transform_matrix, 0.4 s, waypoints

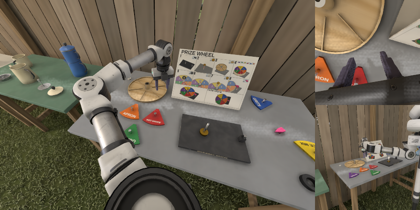R 803 -82 105, -1 0 -100, 15 -99 0, 52. Base. Camera 249 -7 549, 68 -6 -73, -9 -100 0
matrix: 0.989 0.149 -0.008 0.803 0.149 -0.989 -0.002 -0.082 -0.008 0.000 -1.000 0.105; gripper: 0.052
base: 0.000 0.000 0.000

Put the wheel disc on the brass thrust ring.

matrix: 0.971 0.240 0.000 0.928 0.240 -0.971 0.009 0.002 0.002 -0.008 -1.000 0.091
